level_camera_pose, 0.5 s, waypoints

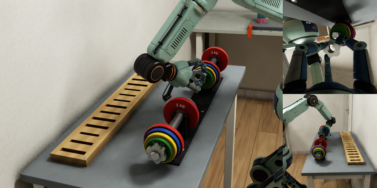R 167 521 1235, 67 42 62, -31 -60 74, 41, tips 0 -19 142, 32 8 145, -32 8 145. Base. Camera 635, -3 42 91, 100 6 0
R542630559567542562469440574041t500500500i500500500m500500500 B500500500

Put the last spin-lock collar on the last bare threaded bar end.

R544639563567541562469440574026i477498493m522498493
